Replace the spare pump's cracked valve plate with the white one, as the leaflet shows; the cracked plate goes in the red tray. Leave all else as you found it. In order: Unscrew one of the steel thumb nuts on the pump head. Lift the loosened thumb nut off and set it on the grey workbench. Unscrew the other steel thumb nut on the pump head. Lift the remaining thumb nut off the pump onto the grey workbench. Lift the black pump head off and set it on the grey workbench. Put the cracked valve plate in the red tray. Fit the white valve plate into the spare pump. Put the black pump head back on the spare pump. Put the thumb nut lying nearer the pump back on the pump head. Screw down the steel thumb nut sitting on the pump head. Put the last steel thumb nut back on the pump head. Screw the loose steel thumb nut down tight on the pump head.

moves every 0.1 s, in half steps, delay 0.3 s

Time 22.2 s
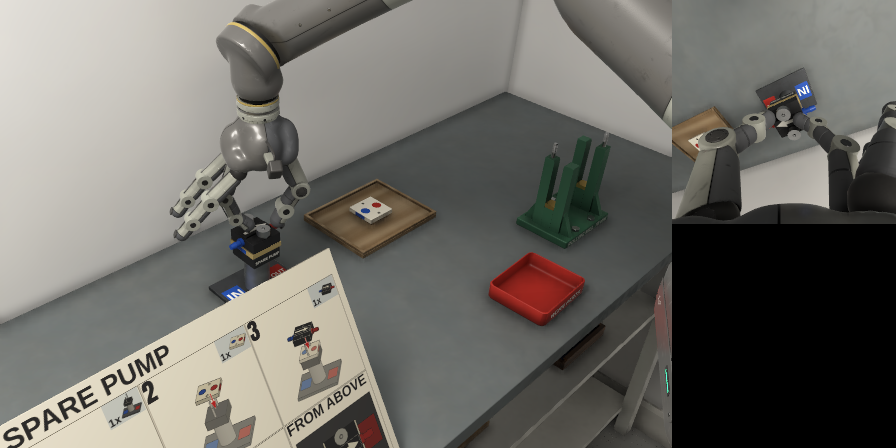C535 R474663484500600500400500494024t500476676i530624657m500523678r470624657e550547442

R501500501500608500500
R503500503500608500500
R500500500501606501500
R500500500501606501500
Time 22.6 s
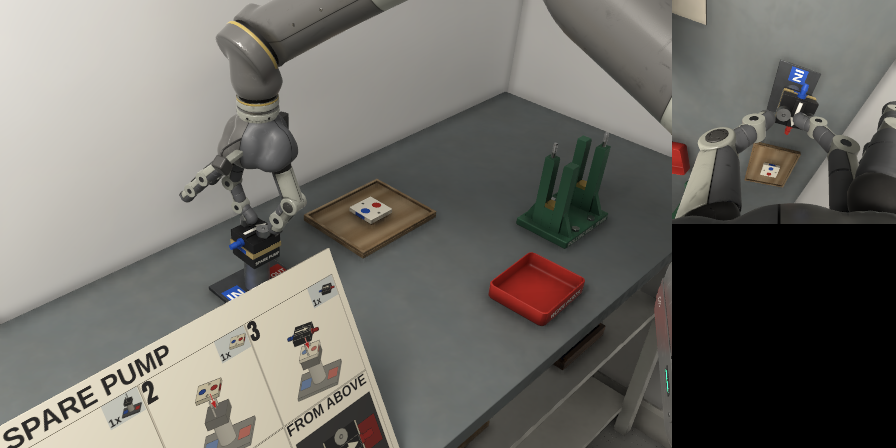C535 R474663484501600500428500570024t500476676i530624657m500523678r470624657e547547437

R501500499500608500500
R501500499500608500500
R500500500500606500500
R501500499500606500500
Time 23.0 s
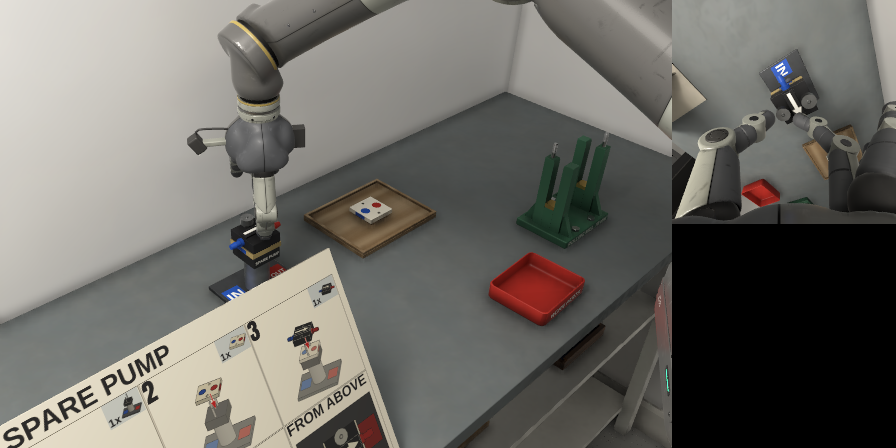C535 R474663484500600500504500600024t500476676i530624657m500523678r470624657e543547431

R501502499500608500500
R501504499500608500500
R501508499500606500500
R500508500500606500500
